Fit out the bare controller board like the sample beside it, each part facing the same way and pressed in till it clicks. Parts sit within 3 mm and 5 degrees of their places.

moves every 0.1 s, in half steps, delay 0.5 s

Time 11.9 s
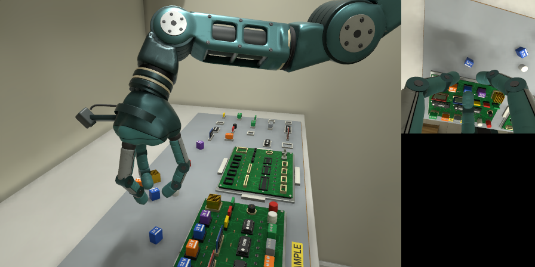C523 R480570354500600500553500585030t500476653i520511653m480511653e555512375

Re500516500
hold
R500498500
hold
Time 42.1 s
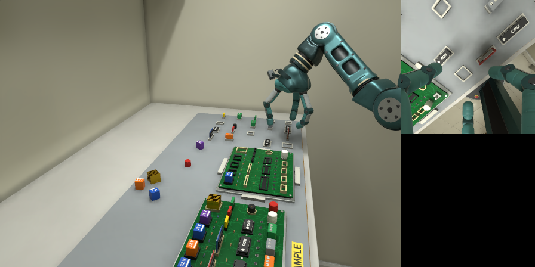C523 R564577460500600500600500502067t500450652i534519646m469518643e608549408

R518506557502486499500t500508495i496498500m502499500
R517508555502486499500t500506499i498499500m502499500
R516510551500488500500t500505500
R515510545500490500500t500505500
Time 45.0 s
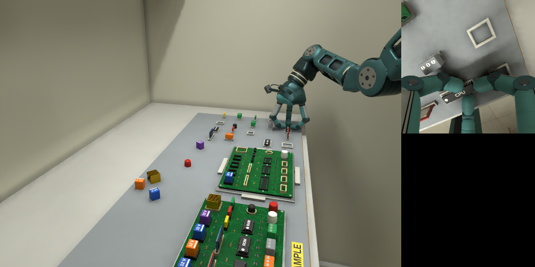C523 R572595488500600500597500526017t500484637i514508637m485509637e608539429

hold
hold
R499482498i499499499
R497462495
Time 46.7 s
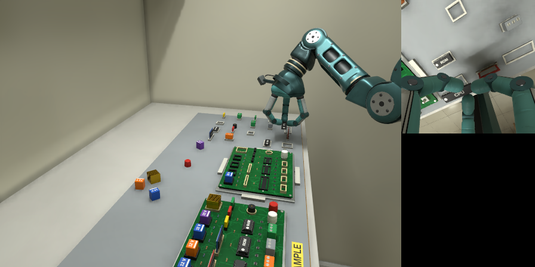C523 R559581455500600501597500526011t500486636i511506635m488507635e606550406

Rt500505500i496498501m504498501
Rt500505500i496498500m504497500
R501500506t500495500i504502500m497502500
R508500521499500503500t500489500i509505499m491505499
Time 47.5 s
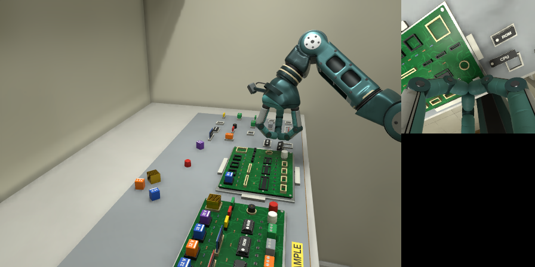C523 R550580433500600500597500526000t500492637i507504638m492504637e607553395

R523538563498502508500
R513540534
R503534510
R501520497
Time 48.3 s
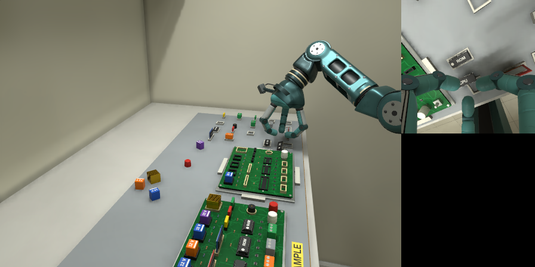C523 R558588454491600497597509524026t500478637i518511636m482510636e609551403

R502512499
R502520499
R502518499500502500500
R500512500
hold
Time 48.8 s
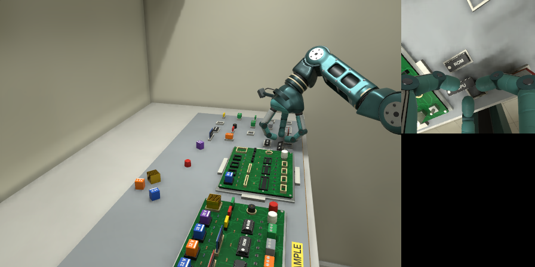C523 R558590454491600498597509524026t500478637i518511636m482510636e610551403

hold
hold
R496500498
R491500496
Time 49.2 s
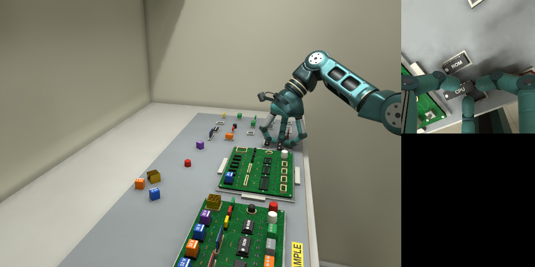C523 R558594453491600498597509523026t500478637i518511636m482510636e610552402

R489500493
R488500491
R489502490
R490502492
R494500494
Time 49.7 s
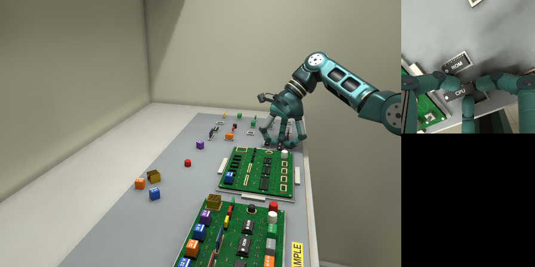C523 R557594453491600498597509523026t500478637i518511636m482510636e610552402

R496500498499500498500
R501500502501500495500
R505502504504500491500
R505500504503500489500
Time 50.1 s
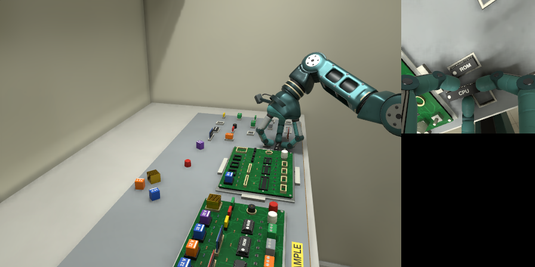C523 R555594451491600498597509523026t500478637i518511636m482510636e610552401

R504500502503500489500
R503500501502500492500
hold
R501500502
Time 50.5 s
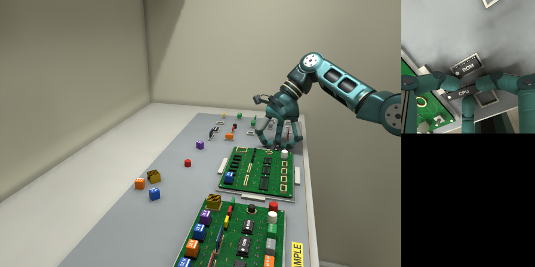C523 R555594451495600499597505523026t500478637i518511636m482510636e609552401

Rt500501500
hold
hold
R501502502500504500500
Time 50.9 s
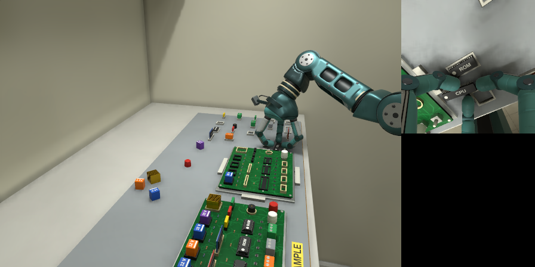C523 R556594452500600500597500523026t500478637i518511636m482510636e608551402

R501502502500508500500
R501502502500508500500
hold
Rt500499500
hold
R499502503t500502500i498499500m502499500
Rt500504500i496498500m504498500
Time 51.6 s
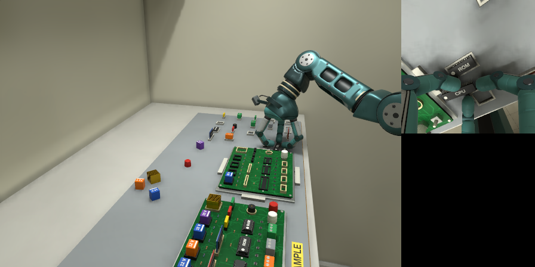C523 R556594452500600500598500520025t500479636i518511636m482510636e608551401

hold
Rt500504501i496498500m504497500
Rt500503501i496498500m504497500
Rt500498501i496498500m500500499
Ri496498500m500500499
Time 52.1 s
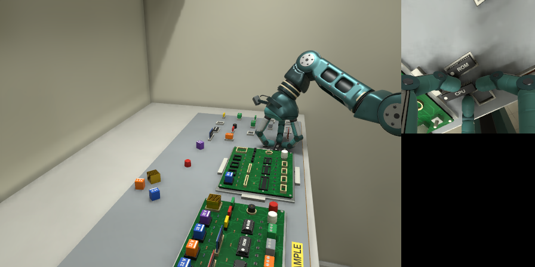C523 R556594452500600500598500519022t500481636i517510636m483510636e608551401

Rt500500499i499500500m502499499
Rt500503499i498499498m505497498
Rt500504498i498499497m506497497
hold
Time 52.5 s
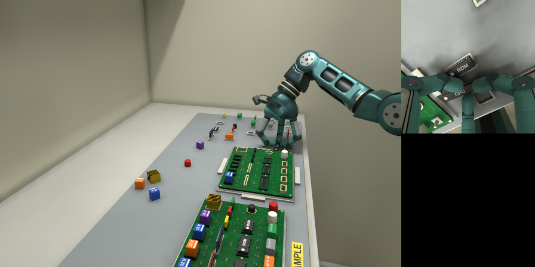C523 R556594452500600500598500519016t500483637i513507637m485509638e608551401

Rt500504498
Ri498499499
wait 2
R500486500
R498468497
R493446484
R487438466500498500500
R477448437500496500500
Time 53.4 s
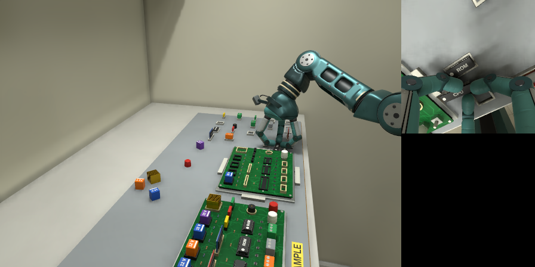C523 R556594452500600500598500519014t500483636i511506635m486508637e608551401

R468468412500494500500
R462484397500494500500
R459490396498494501500i499500500
R460494398498494501500t500503498m505497497
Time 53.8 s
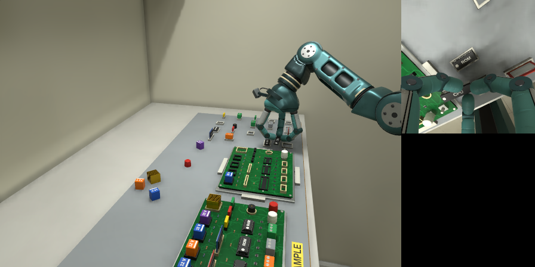C523 R555585449500600500598500519014t500483637i511506635m486508637e607551402

R462500397498494501500
R463504399500494500500
R464512400500494500500t500504498
R469524416m505497496
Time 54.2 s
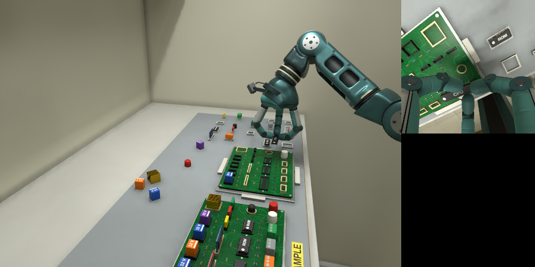C523 R547580430500600501597500523014t500483637i511506635m486508637e607553394

R478538439498498501500m506497496
R488540468498498501500
R497534490
R500520500
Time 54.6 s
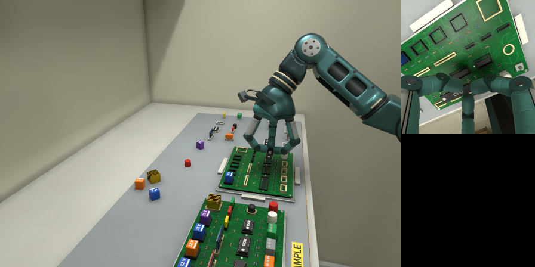C523 R539581409500600501596499528014t500483637i511506636m486508637e608554387

hold
hold
hold
R503502501
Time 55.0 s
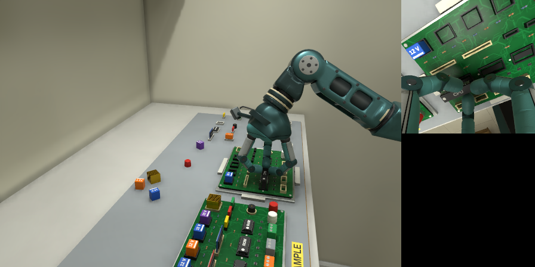C523 R536588401500600501596500529014t500483637i511506636m486508637e611554385

R503506501500498500500
R500508500
R500508500
hold
R500502500i498499498
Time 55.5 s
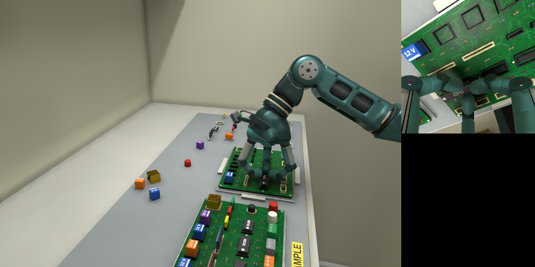C523 R536589401500600500596500529014t500483637i511506636m486508637e612554384

hold
hold
Rt500502498i499500499m503498498
Rt500501500i500500501m501500500
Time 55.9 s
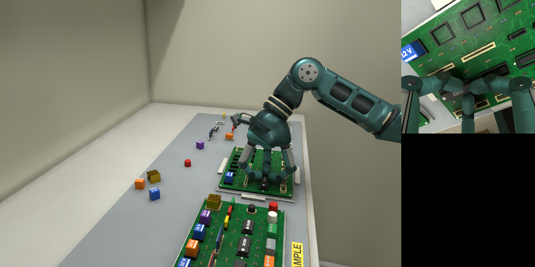C523 R536591401500600500596500530014t500483637i511506636m486508637e612554384

Rt500499500i501501500m499501500
Rt500498500i502501500m498501500
Rt500497500i503502500m497502500
Rt500497500i506503501m497502500
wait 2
Ri502501500
hold
R500496500t500501500
R500490500
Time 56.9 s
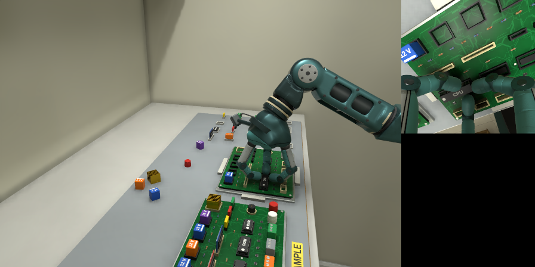C523 R536591401500600500596500530022t500479637i515508636m483510637e612554384

R500486496
R496490486
R495494484
hold
hold
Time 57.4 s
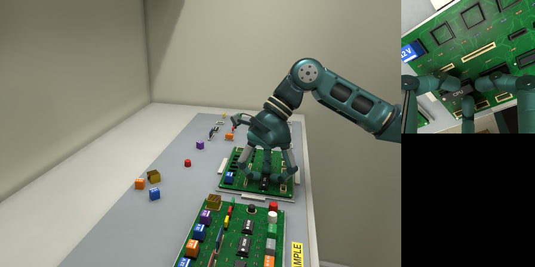C523 R536591401500600500596500530025t500479637i517510636m482510637e612554384

hold
R498500492t500503499i498499500m503498499
R495500484t500505499i496498500m505497499
R495500487t500505500
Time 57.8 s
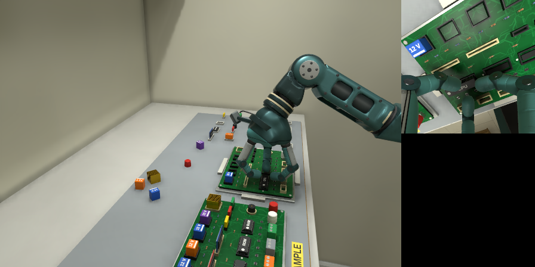C523 R536589399500600500596500530024t500480637i517510636m482510637e611554384

Rt500504500i496498500m504497500
Rt500503500i496498500m504498500
Rt500504500i496498500m504498500
R500502500t500504500i496498500m504498500
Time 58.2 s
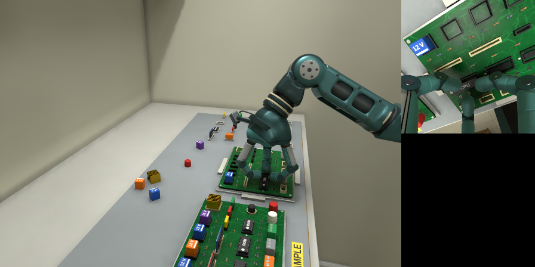C523 R535589397500600500596500530020t500482636i516509636m484509636e611554384

R502506499t500504500i496498500m504498500
R502508499t500504500i496498500m504498500
R500508500t500504500i496498500m504498500
R500510500t500504500i496497500m504498500
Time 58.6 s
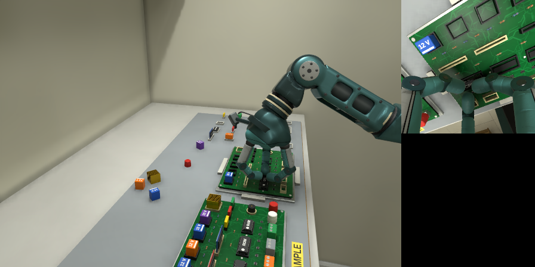C523 R535589396500600500596500530011t500486636i512507636m488507636e611554384

R502514499t500501499i498499498m502499498
R503520501t500505497i494496495m507496495
R504524500t500510493i487492489m513492489
R504528500t500514490i481489484m519489484
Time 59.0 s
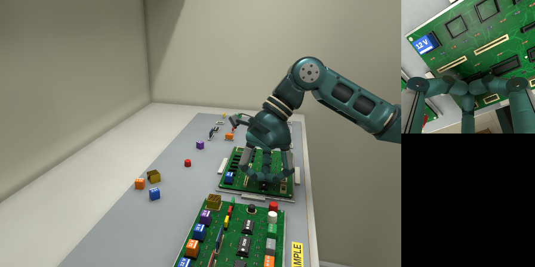C523 R535590396500600500596500530001t500492637i508505637m493504637e611554384

R504530500
hold
hold
R503520498
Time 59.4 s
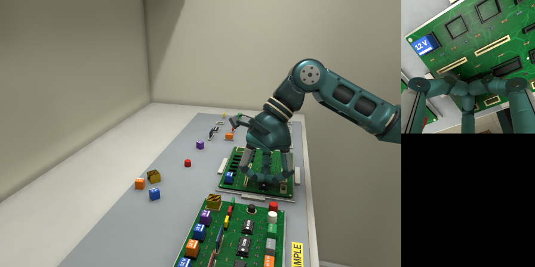C523 R535591396499600501596501530000t500493635i507504635m494504635e612554384

R502512499
R502502499
R500494500
R500492500
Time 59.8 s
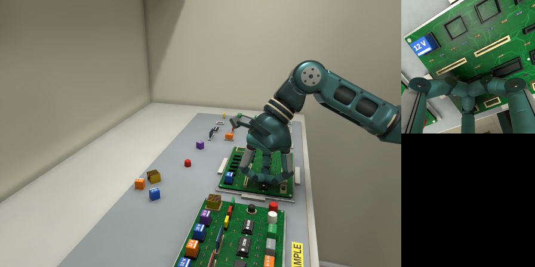C523 R535591397498600501596502530000t500494635i506504635m494504634e612554384

hold
Rt500513490
R500500500
R499498498t500512490
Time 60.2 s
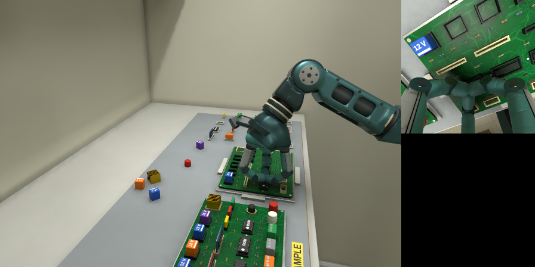C523 R535591397500600500596500530000t500494635i506504636m494503635e612554384

R499480498t500506493i489494489m511494489
R500458504t500494499i502501497m498501497
R505446525t500486502i511506500m489507500
R512448551t500485503i513507502m487507502
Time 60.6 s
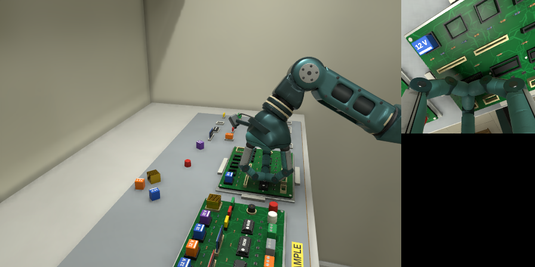C523 R535590397500600500596500530000t500494636i506503636m494503636e611554384

R517464579500502500500t500490501i510506502
R521480597
R523492605499502498500
R524496607499502498500
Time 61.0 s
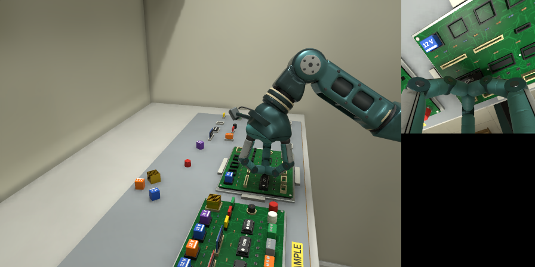C523 R535583398500600500596500530004t500488635i508505634m492505634e609554385

R524498607
R522500608502502499500
R522502608502504499500
R524506607
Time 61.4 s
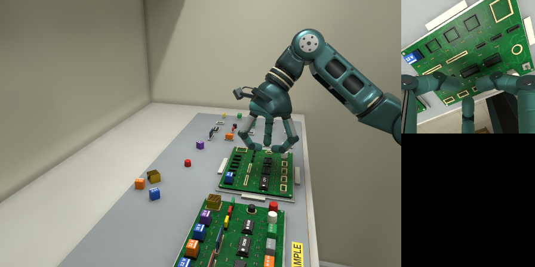C523 R539577416500600500596500529026t500478636i518510636m481511637e605553391

R523508598
R519512586
R515514563500502500500
R508516542
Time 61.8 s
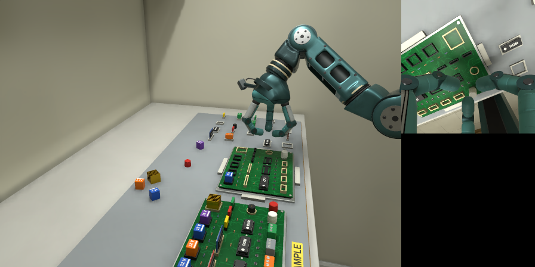C523 R544577438500600500596500527027t500478636i518511636m481511637e602550401

R502510520
R501504506503500501500
hold
hold
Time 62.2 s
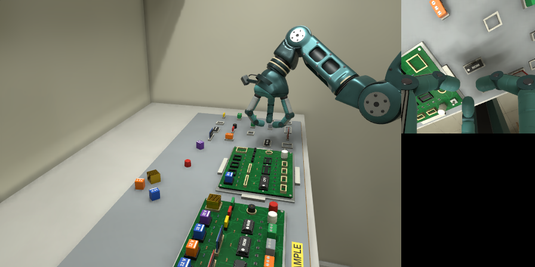C523 R549580456500600499597500526027t500478636i518511636m481511637e600547411

R502522499
R502542499
R502556499
R500552500
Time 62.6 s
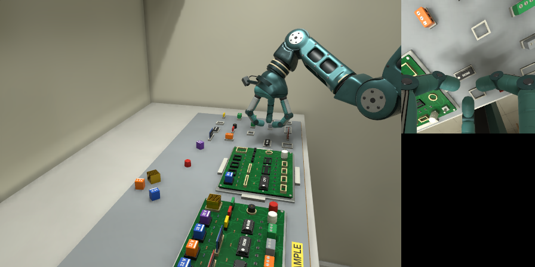C523 R549581459500600500597500525027t500478636i518511636m481511637e601546412

R500544500
R500530500
R500514500
hold
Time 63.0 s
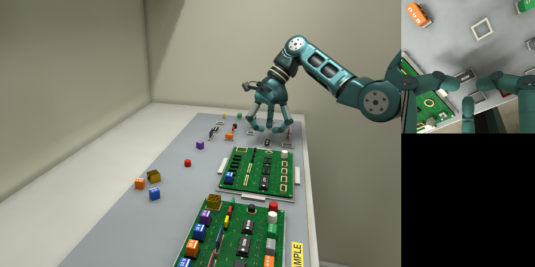C523 R549588459500600500597500525027t500478636i518511636m481511637e602547410

hold
Rt500503500i498499500m503499500
Rt500505500i496498500m504497500
Rt500505500
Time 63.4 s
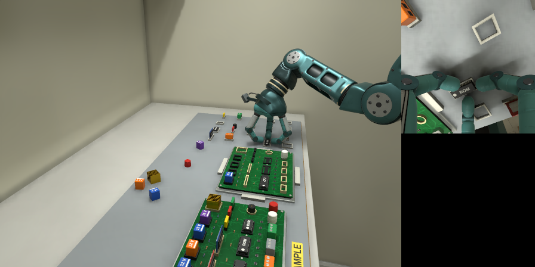C523 R549595459500600500597500525027t500478636i518511636m481511637e603548409

Rt500504500i496498500m505497500
Rt500504500i496498500m505497500
Rt500499500i496498500m500500499
Ri496498500m500500499
Rt500501499i499499499m504498498
Rt500504498i497498497m506496497
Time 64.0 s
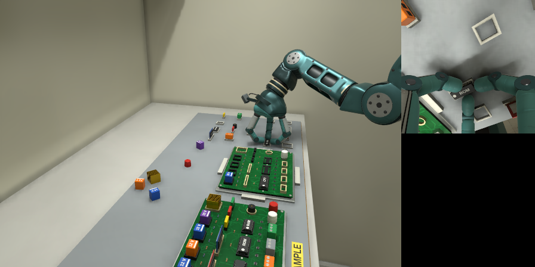C523 R549595459500600500597500525018t500483636i515509636m485509637e603548409

hold
hold
Ri498499499
hold
hold
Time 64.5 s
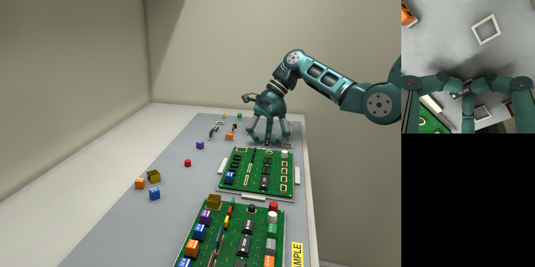C523 R549594459500600500597500525015t500483637i512507636m485508637e603548409

R499484498
R498464497
R495444480
R492436458
R487448427
R480468405
R478486389
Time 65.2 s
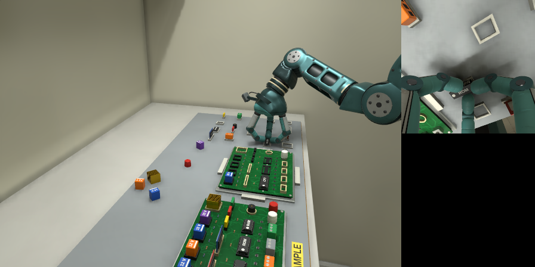C523 R549591459500600500597500525015t500483637i512507636m485508638e602548409

R477492388
R477500388
R478510392
R481526409
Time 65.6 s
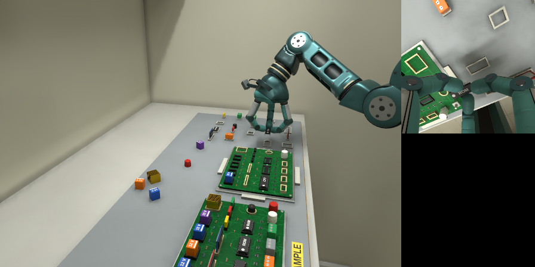C523 R547581448500600500597500525015t500483637i512507636m485508638e602549406

R487538431
R494542462
R497536488498498501500t500504497i499499500m506496495
R498522501
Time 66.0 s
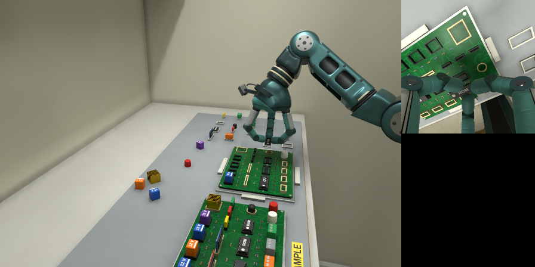C523 R542581423500600501597500525015t500483637i512507636m485508638e606553392

hold
R500500500
hold
hold
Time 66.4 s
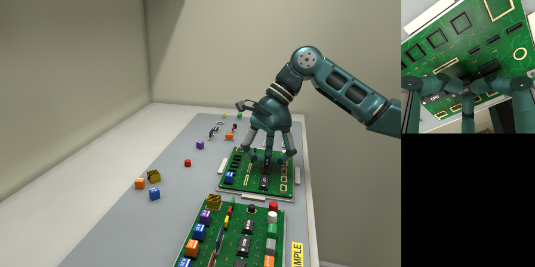C523 R540588413500600500597500526015t500483637i512507636m485508638e610554387

R501502502
R501506502500502500500
R501506502
R500504500
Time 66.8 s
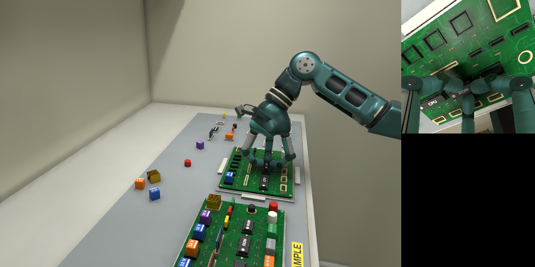C523 R540589413500600500597500526015t500483637i512507636m486508637e611554387

R500504500
R500506500
hold
hold
hold
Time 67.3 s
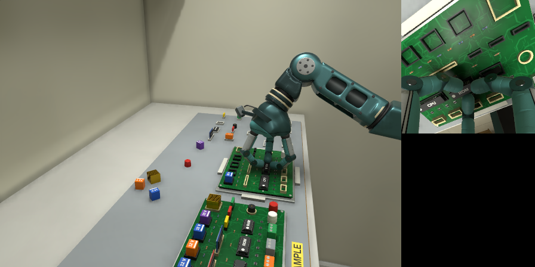C523 R540590413500600500597500525015t500483637i512507636m486508637e611554387

Rt500502499i499500500m503498498
Rt500500501m501500500
Rt500499500i501501500m499501500
Rt500498500i502501500m498501500
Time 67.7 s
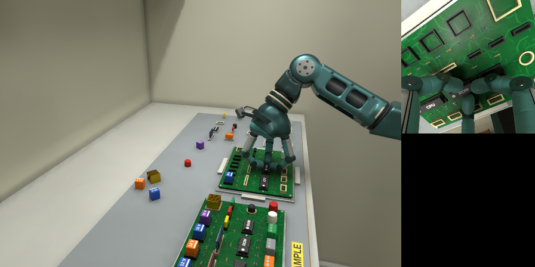C523 R540591414500600500597500525015t500483637i512507636m485508637e611554387

Rt500497500i503502500m497502500
Rt500496500i503502500m497502500
Rt500498500i504502500
hold
Ri503502500m500500499
hold
R500496500
